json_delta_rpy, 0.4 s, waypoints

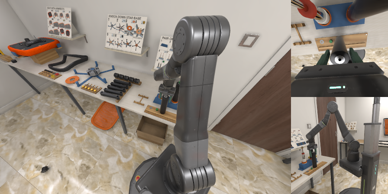R 362 354 168, 0 0 -100, 38 -93 0, 64. Base. Camera -115 61 744, 47 51 -72, 73 -68 0

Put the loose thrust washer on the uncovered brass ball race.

{"arm": {"position": {"x": 0.4, "y": -0.2, "z": 28.6}}}
